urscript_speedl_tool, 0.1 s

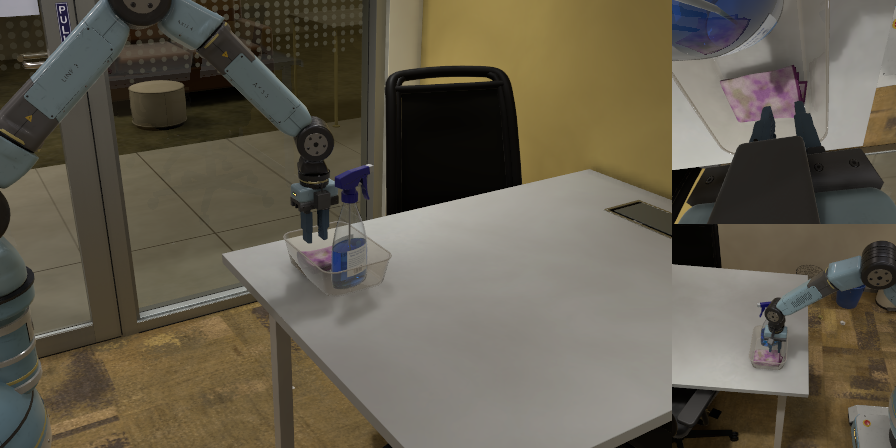R -50 678 1484, 0 100 0, -87 0 -49, 28. Camera 1498, 0 40 92, 100 0 0

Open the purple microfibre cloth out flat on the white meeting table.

speedl(in_tool([0.004, 0.008, 0.076, 0.00, 0.00, 0.00]), a=5)
rq_move(179)
